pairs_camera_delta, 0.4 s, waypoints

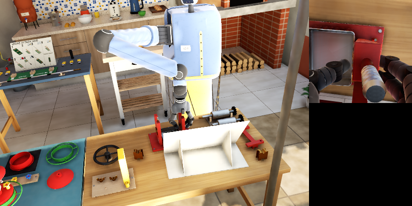R 163 131 1579, 10 79 60, 97 -20 11, 38, tips 0 -31 177, 15 29 178, -15 30 178. Base. Camera 1039, -11 -85 -52

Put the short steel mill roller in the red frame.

position x=-3 y=-32 z=-19 grip=+17 thumb thumb_x=+0 thumb_y=-12 thumb_z=+0 index index_x=+0 index_y=+12 index_z=+1 middle middle_x=+0 middle_y=+12 middle_z=+0 | base forward=+0 left=+0 turn_left=+0.0
